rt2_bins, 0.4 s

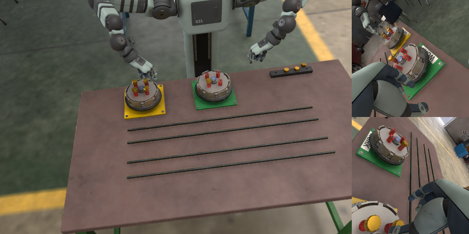R 434 -304 158, -1 0 -100, 50 87 0, 35, tips 12 6 105, 12 72 106, 5 36 62, -9 34 55. L 401 176 148, 0 0 -100, -5 100 0, 20, tips 13 -17 104, 13 -62 105, 6 -37 62, -8 -34 55. Base. Camera 1397 -192 1052, -63 -1 -78, 9 99 -9

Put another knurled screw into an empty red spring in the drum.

0 128 128 128 128 128 128 143 128 128 128 128 128 128 128 128 128 128 128 128 111 201 118 126 129 176 192 128 128 128 128 128 128 128 128 128 128 128 128 128 128 128
